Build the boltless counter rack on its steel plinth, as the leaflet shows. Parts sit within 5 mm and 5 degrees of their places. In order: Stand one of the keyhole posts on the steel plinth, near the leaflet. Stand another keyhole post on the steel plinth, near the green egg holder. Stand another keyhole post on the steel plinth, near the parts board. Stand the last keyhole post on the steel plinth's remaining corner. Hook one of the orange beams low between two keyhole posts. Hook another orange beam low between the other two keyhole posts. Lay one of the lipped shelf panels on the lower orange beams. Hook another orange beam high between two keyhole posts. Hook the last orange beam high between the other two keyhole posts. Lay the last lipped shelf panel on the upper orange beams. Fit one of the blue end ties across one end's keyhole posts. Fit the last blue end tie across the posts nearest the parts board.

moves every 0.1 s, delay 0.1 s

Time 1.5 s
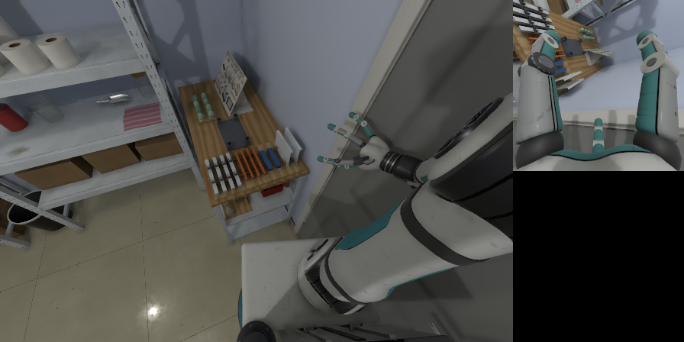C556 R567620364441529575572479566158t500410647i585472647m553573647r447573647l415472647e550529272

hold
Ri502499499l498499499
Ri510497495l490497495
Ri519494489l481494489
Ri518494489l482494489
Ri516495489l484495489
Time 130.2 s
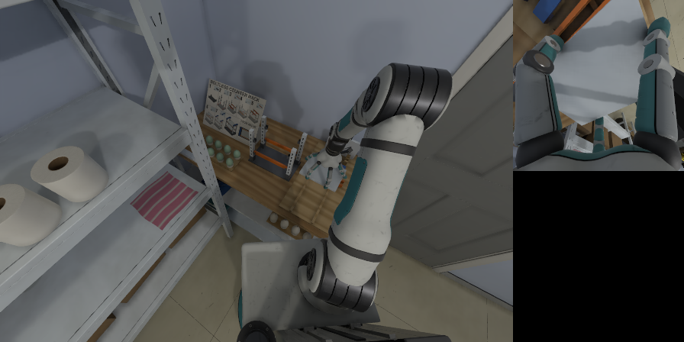C556 R577690384499600498443498418146t500416647i599468641m546565648r455565648l404469642e559549321

R487445522
R481452529500500500500
R473463536
R466475541501499500500
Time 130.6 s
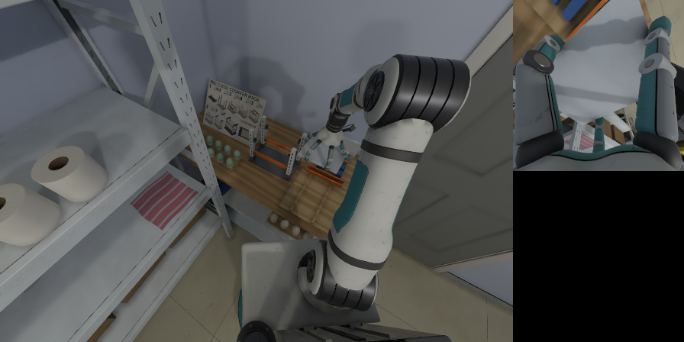C556 R571666394500600498442498418147t500416647i599468641m546565648r455565648l404469642e554544314

R460484542500498500500r502486502l507502503
R456488541499498500500
R453491538499499500500
R451494534499499500500m496485502r501486502l505501503
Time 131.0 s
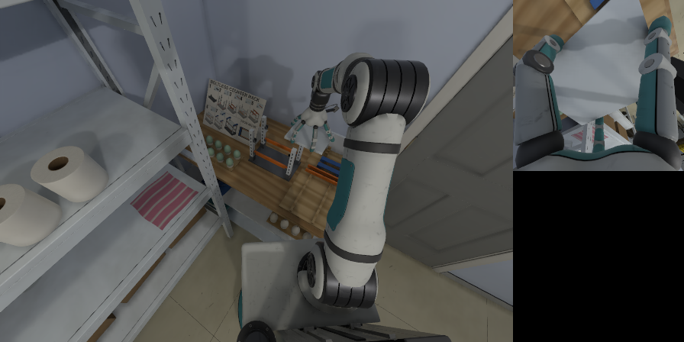C556 R557659409500600497444498417147t500416647i599468641m546565648r455565648l404469642e547549322

R449501530501499500500
R450509528
R459522522503499501500
R472534515503499501500t500520503m497485502l507502504
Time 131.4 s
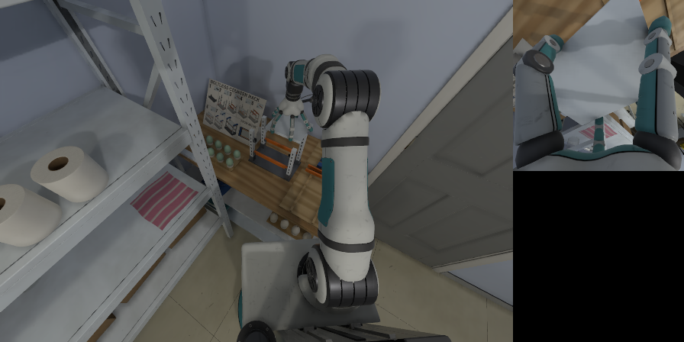C556 R533659425501600497445498417146t500416647i599468641m546565648r455565648l404469641e539559332

R487538506
R497537501
R501532499r500485501l506502503
R502526499
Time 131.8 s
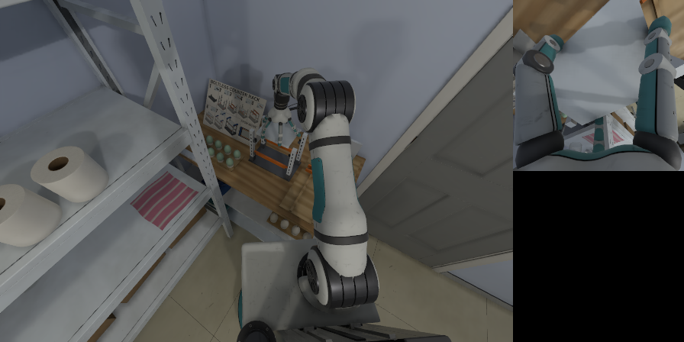C556 R525675430500600499446499416146t500416647i599468641m546565648r455565648l404469642e535568339

R502514499
R501504498501500500500
R501498499
hold
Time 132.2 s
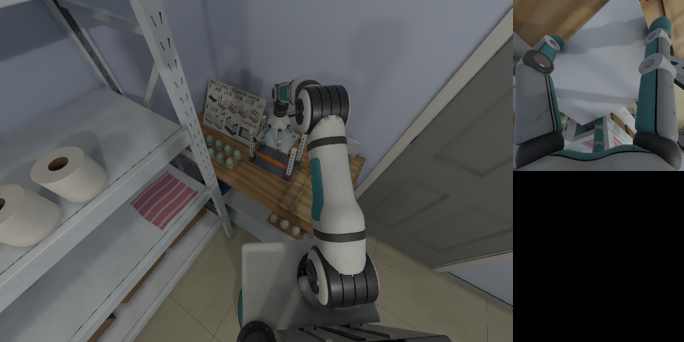C556 R525682430500600499446500416147t500416647i599468641m546565648r454565648l404469642e535571340

hold
Rm498485502
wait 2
R501503499501500501500
R501509499
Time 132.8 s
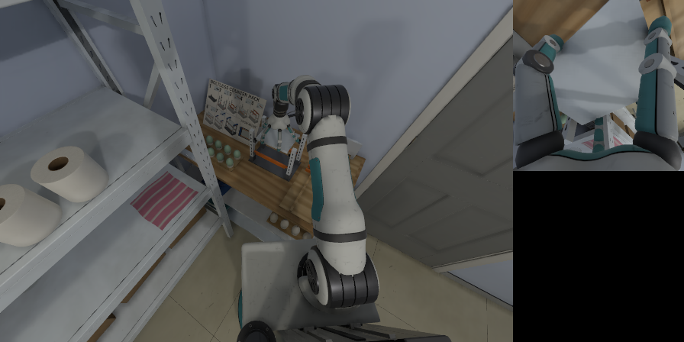C556 R525682430500600500446500416147t500416647i599468641m546565648r454565647l404469642e535571341

R501513499
R501514500t501521503m498486502r499485502
R501515499
R501515498
